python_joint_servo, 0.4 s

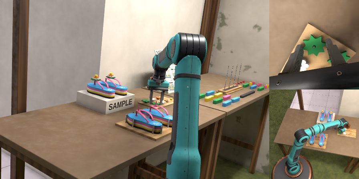R joints 29 16 93 0 70 -3, 715 -357 29, 0 0 -100, 44 90 0, 48. Camera -636 732 526, 80 -55 -25, -54 -83 11
arm.servo_j([0.499, 0.285, 1.628, 0.001, 1.227, -0.045])
arm.gripper.move(0.048)

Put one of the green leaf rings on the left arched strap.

arm.servo_j([0.488, 0.232, 1.618, 0.001, 1.288, -0.033])
arm.gripper.move(0.038)
